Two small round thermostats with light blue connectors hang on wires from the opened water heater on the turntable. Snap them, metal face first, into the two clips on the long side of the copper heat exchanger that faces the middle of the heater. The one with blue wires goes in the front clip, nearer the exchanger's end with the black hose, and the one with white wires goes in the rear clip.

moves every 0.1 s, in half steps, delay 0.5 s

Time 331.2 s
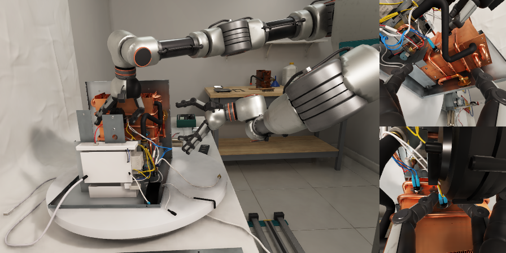C515 R449545448487595529402492484012t500484645i523588640m500514647r477593637e536484463 L493548452404520518495419559100t500559645i523397629m500442647r477398630e560516360

R500504500496500500500
R501504502496500500500 L500500500
R499506503493498499500
R499506503493498499500
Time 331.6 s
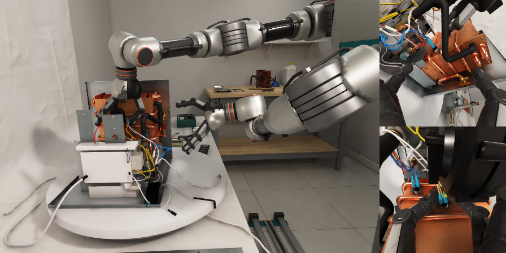C515 R449546449487596526402491484012t500484645i523588640m500514647r477593637e535484468 L493548452404520518495419559100t500559645i523397629m500442647r477398630e560516360

R499504503496500500500
hold
hold
R498504501
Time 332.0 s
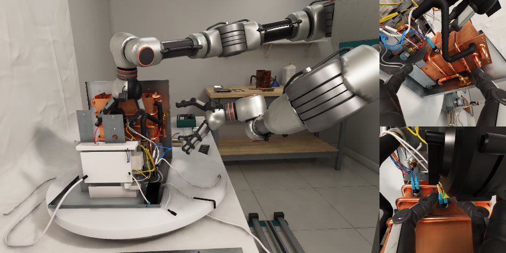C515 R449546449487597522402490484012t500484645i523588640m500514647r477593637e535485471 L493548452404520518495419559100t500559645i523397629m500442647r477398630e560516360

R498504501498500501500t500507498m500493498
R497504504
R497504504
R498506501
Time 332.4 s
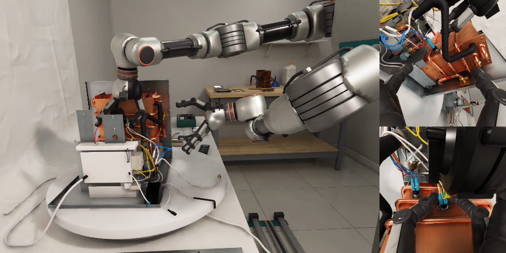C515 R449547449487597519402490484012t500485645i523588640m500514647r477593637e535485473 L493548452404520518495419559100t500559645i523397629m500442647r477398630e560516360

hold
R497504499
R496504502499500498500
hold
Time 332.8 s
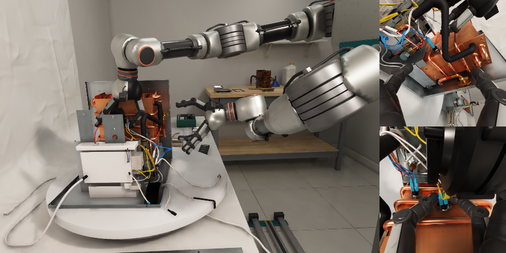C515 R449547449487597518402489484011t500485646i523588640m500514647r477593637e535485474 L493548452404520518495419559100t500559645i523397629m500442647r477398630e560516360

R497502499
hold
hold
hold
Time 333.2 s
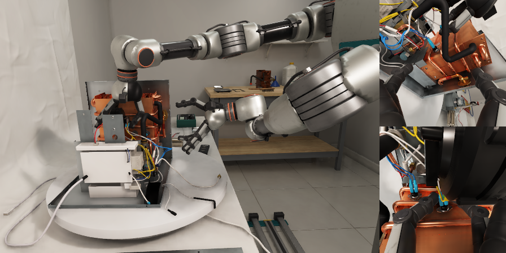C515 R449548449487597518402490484011t500485646i523588640m500514647r477593637e535486473 L493548452404520518495419559100t500559645i523397629m500442647r477398630e560516360

Rt500513494i500500499m500482492r500501499
Rt500522489m500469483
Rt500530482i500497501m500458472r500499500
Ri500494503r500499501
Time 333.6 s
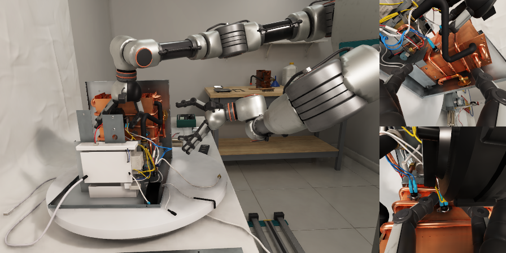C515 R449549449487598518402490484011t500485646i523588640m500514647r477593637e535485471 L493548452404520518495419559100t500559645i523397629m500442647r477398630e560516360

Ri500495503r500499501
Ri500495503
Ri500496503
hold
Rt500528484i500497502r500499500
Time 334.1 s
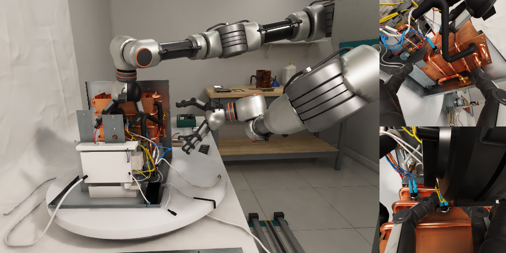C515 R449549449487598518402490484009t500486645i523587640m500513646r477591639e535485471 L493548452404520518495419559100t500559645i523397629m500442647r477398630e560516360

hold
Ri500499500r500499500
R501498502r500495503
R500496500r500494504
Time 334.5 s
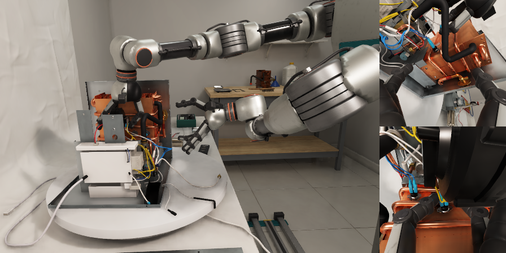C515 R449549449487598518402490484008t500487644i523581643m500513646r477590640e535485471 L493548452404520518495419559100t500559645i523397629m500442647r477398630e560516360

R500494500
R499494498
R501496497i500499500r500501499
R502498495498500501500
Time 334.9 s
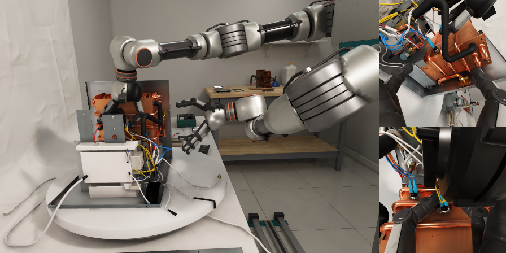C515 R449549449487598518402490484008t500487644i523579645m500513646r477588640e535485471 L493548452404520518495419559100t500559645i523397629m500442647r477398630e560516360

R501500493497498499500
R501502493r500499500
R503502492499500498500r500497501
R504504494499500498500
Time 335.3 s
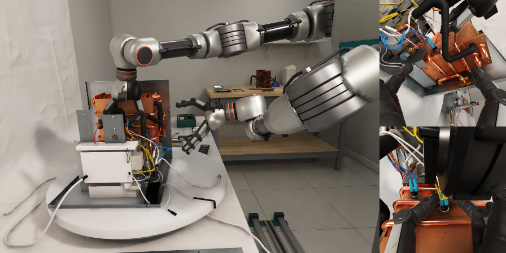C515 R449547449487598518402490484008t500487644i523579645m500513646r477583644e535485471 L493548452404520518495419559100t500559645i523397629m500442647r477398630e560516360

R501508497497498499500r500496502
R500510500497498499500
R501510502499500498500
R500510500499500498500
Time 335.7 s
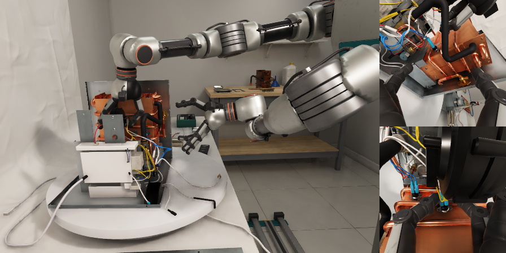C515 R449547447487598516402490484008t500487644i523577645m500513646r477584643e535485471 L493548452404520518495419559100t500559645i523397629m500442647r477398630e560516360

R500510500
R500508500
hold
R500502500
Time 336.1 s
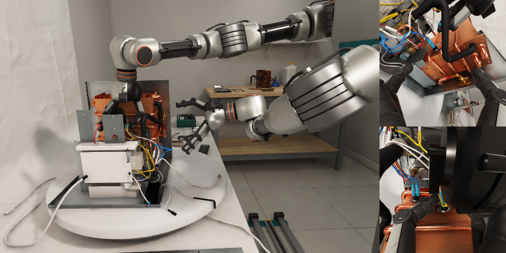C515 R449549446488598515402491483008t500487644i523577645m500513646r477579645e535486470 L493548452404520518495419559100t500559645i523397629m500442647r477398630e560516360

hold
hold
R501500502
R500500504
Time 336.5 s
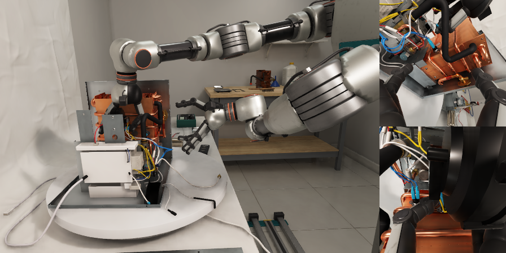C515 R450551447489598515402492483008t500487644i523577645m500513646r477578645e536486469 L493548452404520518495419559100t500559645i523397629m500442647r477398630e560516360

R500500504499500498500
R500500504
hold
hold
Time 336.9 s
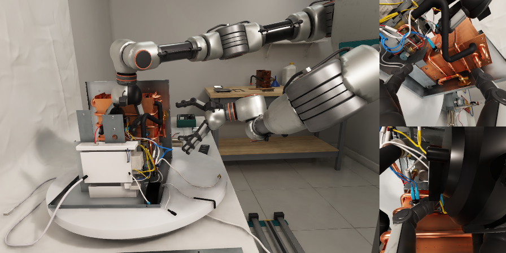C515 R450551446489598515402492483008t500487644i523577645m500513646r477578645e536486469 L493548452404520518495419559100t500559645i523397629m500442647r477398630e560516360

hold
Rt500526486m500461475r500499500
Rt500520490i500499501m500468482r500498500
Rt500515493m500475488
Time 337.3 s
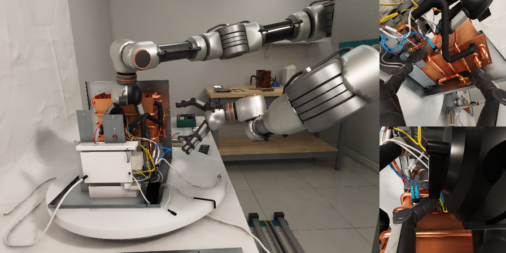C515 R450551447490598514402493483008t500487644i523577645m500513646r477578645e536486469 L493548452404520518495419559100t500559645i523397629m500442647r477398630e560516360

Rt500513495m500479491
Rt500510496m500482492r500501500
Rt500509497m500484494
Rt500508497i500501499m500486494
Rm500487495
Rt500507497m500488495
Rt500506498m500489496
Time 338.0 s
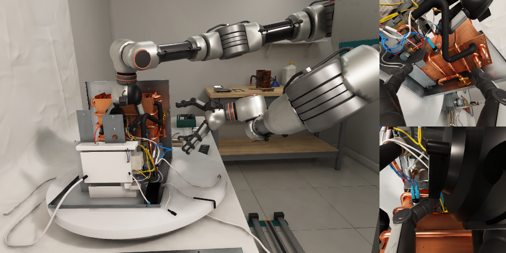C515 R450551447490598514402493483009t500487644i523577646m500514647r477576645e536486469 L493548452404520518495419559100t500559645i523397629m500442647r477398630e560516360

R499500503
R497500504i500501500r500501499
Ri500502499m500489496r500502499
R498500505
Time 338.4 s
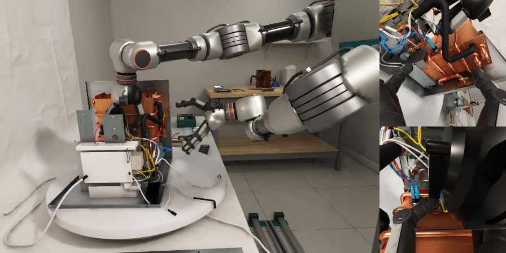C515 R450551447490598514402493483010t500486645i523577645m500514647r477578645e536486469 L493548452404520518495419559100t500559645i523397629m500442647r477398630e560516360

Ri500502499r500502499
Rt500506498r500502499
R498500505i500502499
Rm500490496
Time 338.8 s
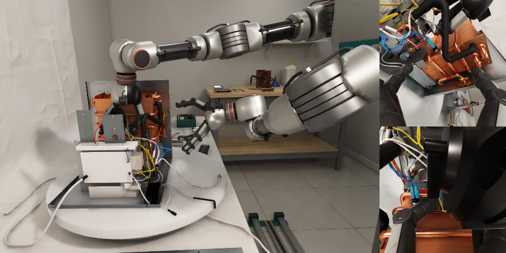C515 R449551447490598514402493483011t500486645i523578645m500514647r477578645e536486468 L493548452404520518495419559100t500559645i523397629m500442647r477398630e560516360

hold
hold
R498500505
R496500506
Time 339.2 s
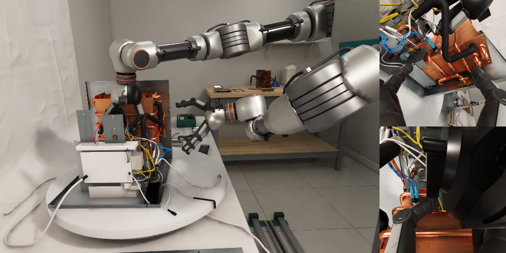C515 R449551447490598514402493483011t500486645i523580644m500514647r477580644e536486467 L493548452404520518495419559100t500559645i523397629m500442647r477398630e560516360

hold
hold
R496500506
hold
hold
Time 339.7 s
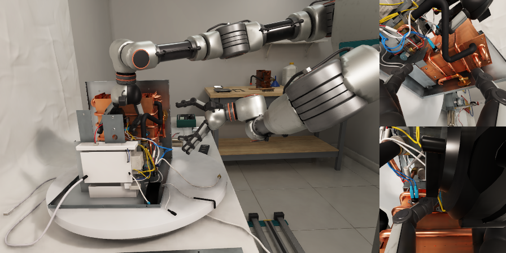C515 R449551447490598514402493483011t500486645i523581643m500514647r477580644e536486467 L493548452404520518495419559100t500559645i523397629m500442647r477398630e560516360

R496500506
hold
hold
hold
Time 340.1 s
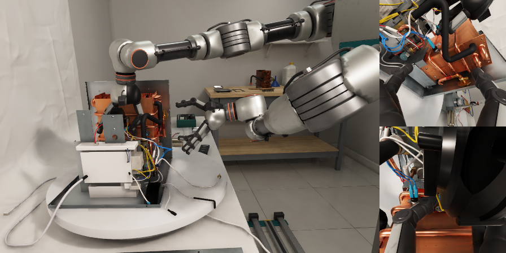C515 R449551448490598514402493483011t500486645i523581643m500514647r477580644e536485464 L493548452404520518495419559100t500559645i523397629m500442647r477398630e560516360

R497502504t500508497i500501500m500488495r500502499 L502494490486500498500
R498502501t500511496m500483493r500501500 L503488479469498495500
R499500498498502501500t500512495i500498501r500499501 L502486472462498496500
R501500497r500497501 L502488472462500496500
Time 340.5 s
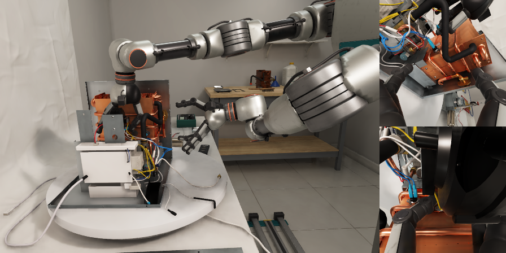C515 R449551448490599514402493483011t500485645i523581643m500514647r477580644e537485463 L493548452404520518495419559100t500559645i523397629m500442647r477398630e560516360

R503502496497502499500i500496502m500483493r500497501e501500497 L500488473464500495500
R503502496497502499500e501500488 L498490474464498495500
R504500494496504497500e503496496 L495494471462498496500
R505500497496504497500e499498503 L490494471462498496500e485468501
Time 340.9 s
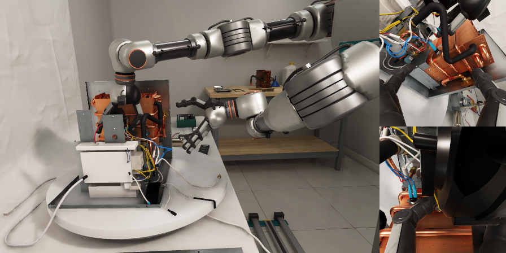C515 R448551447490598514402492483011t500485645i523582643m500514646r477582643e537484461 L494547449404523516493426567100t500559645i523397629m500442647r477398630e558514359

R506500499494504496500e497502517 L487496473464498495500e486466503
R508502503494506496500 L486498476463498493500
R508502503494506496500 L481500476463498493500
R510500502496504495500 L479502475464498495500
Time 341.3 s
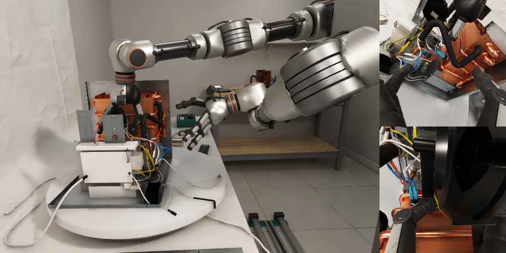C515 R449551447491599512401492485010t500486645i523579645m500514646r477579644e537485462 L494544443405529508491448585100t500559645i523397629m500442647r477398630e555508356

R511500499496502495500r500499501 L475504472464498495500
R511500499496502495500 L473504471464498495500
R507502501 L473506473464500495500
L473508476464500495500
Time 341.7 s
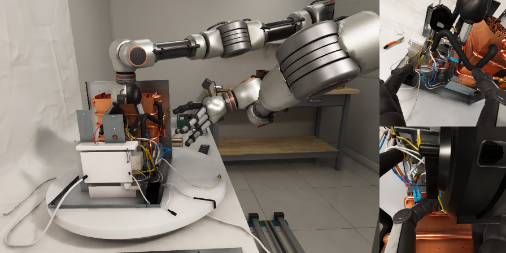C515 R450551446493599509401494489010t500486645i523578645m500514646r477579644e536485465 L491544437406534498489475596100t500559645i523397629m500442647r477398630e552501356

L468506484475500494500
L465506492486500494500
L466504494489500492500
L464504495490502494500
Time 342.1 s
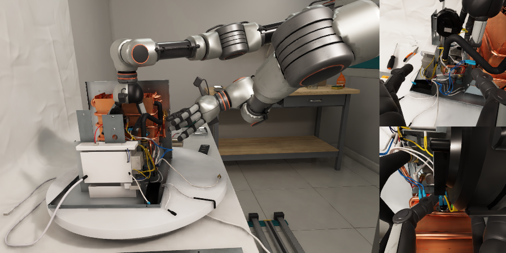C515 R453551446497600506400497491010t500486645i523578645m500514646r477578645e535486471 L486544430407535488488503599100t500559645i523397629m500442647r477398630e550496358

L465504497490502494500
L467506496492502493500
L474506497495500494500
L481506498497500495500
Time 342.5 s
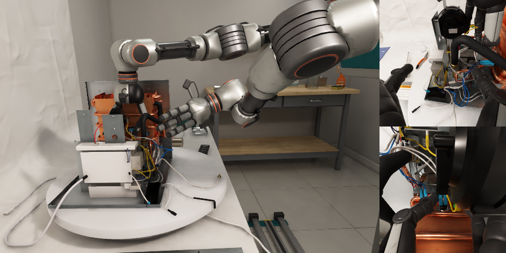C515 R453552446497600505400498491010t500486645i523578645m500514646r477578645e535487471 L479546426408535481489523597100t500559645i523397629m500442647r477398630e550493361

L484506499499500494500
L484506499
L486506498500500496500
L485506496499500494500
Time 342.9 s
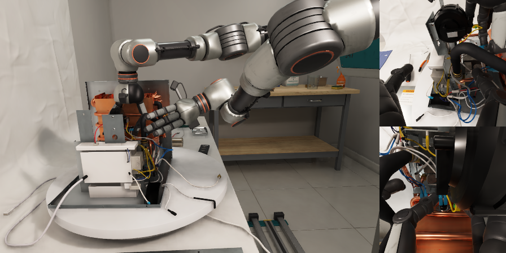C515 R453551446497600505400498491010t500486645i523578645m500514646r477578645e535486471 L471547425410539479491531595100t500559645i523397629m500442647r477398630e550492364

L483506497500500496500
L484508499500502496500e498490510
L484508499499502494500e498484510
L484506499501502493500e496484511
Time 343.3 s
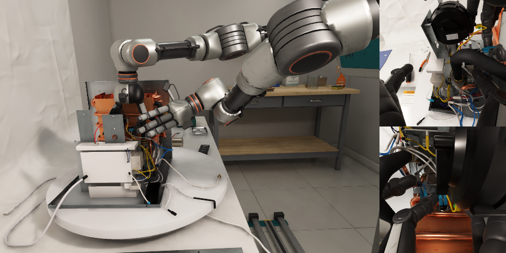C515 R453551446497600505400498491010t500486645i523578645m500514646r477578645e535486471 L467548425412542478492532594100t500559645i523397629m500442647r477398630e550492366

L486506498501502493500e497484508
L486506498502502495500e499484507
L486506498501502497500e501494506
L487504500501502502500e501502506
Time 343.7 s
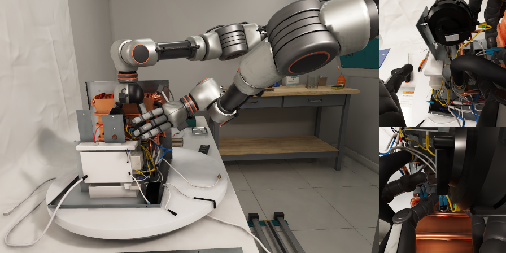C515 R453552446497600505400498491010t500486645i523578645m500514646r477578645e535487471 L464550424413545478493533594100t500559645i523397629m500442647r477398630e550491367

L489506501500504504500
L487504500498504505500
L488502499499502507500
L489500501498502510500
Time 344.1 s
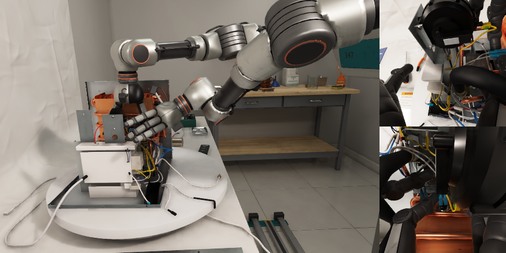C515 R453551446497600505400498491010t500486645i523578645m500514646r477578645e535486471 L460552424415549480496533594100t500559645i523397629m500442647r477398630e550488369

L489498501496502511500
L491498500497502512500
L496494502498502514500
L498492501498504514500
